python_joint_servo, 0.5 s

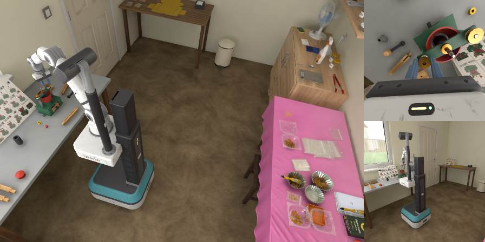R joints 20 35 91 0 55 6, 606 -198 196, -1 0 -100, 43 90 0, 29. Torso joints 486. Base. Camera -667 831 1441, 12 -63 -77, -96 -27 7
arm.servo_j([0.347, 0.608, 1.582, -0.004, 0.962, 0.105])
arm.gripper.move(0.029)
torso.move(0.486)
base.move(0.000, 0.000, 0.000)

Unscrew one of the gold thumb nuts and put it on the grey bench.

arm.servo_j([0.345, 0.609, 1.577, -0.004, 0.964, -0.960])
arm.gripper.move(0.000)
